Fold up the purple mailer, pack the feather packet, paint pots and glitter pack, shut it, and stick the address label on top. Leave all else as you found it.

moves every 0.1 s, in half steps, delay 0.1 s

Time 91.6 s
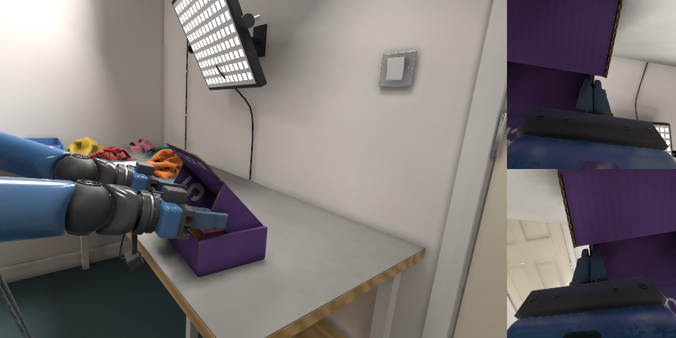C512 R486555381581524553445501583006e404512283 L457554425582525551447499585006e334512395

hold
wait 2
L502500501
hold
R500498500
R485494489
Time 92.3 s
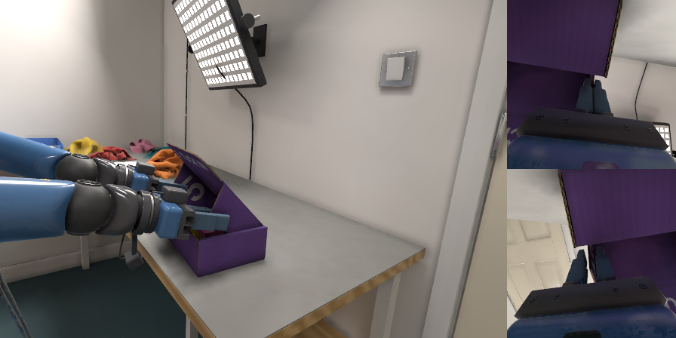C512 R486555381581524553445501583020e404512283 L458554425582525551447499585006e334512395

R464490477
R454486470
R455484468498502499540
R482480460482508492540
R518474451462516487540
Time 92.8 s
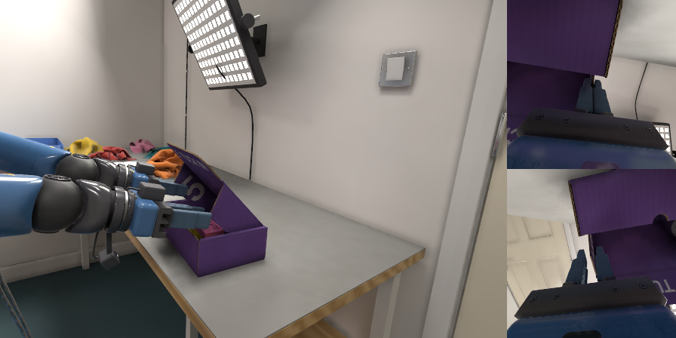C512 R477552375582524553445502584020e403509274 L458554425582525551447499585006e334513395

R540466451451520488532
R545458458446522490500
R548442479445518497500
R548428500446512504500
R544420520448504511500
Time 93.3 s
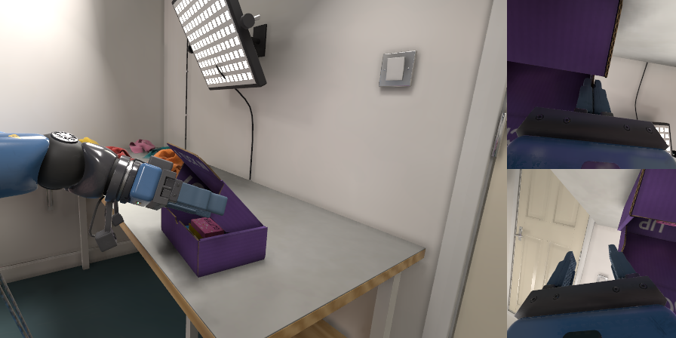C512 R486541364590535525461544581062e403510276 L458554425582525551447499585006e334513395

R538422533447494517500
R524432542451480519500
R507444551456470518500
R490462550460462518500
R478480547462458519500
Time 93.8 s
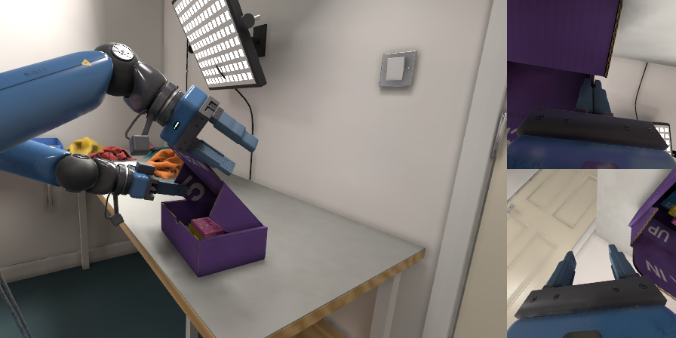C512 R493521375580558515442569543062e413515301 L458554425582525551447499585006e334512395

R473492545463456517500
R472496542466456514500
R471498540469454513500
R471500538469452513500
R466500545471454512500
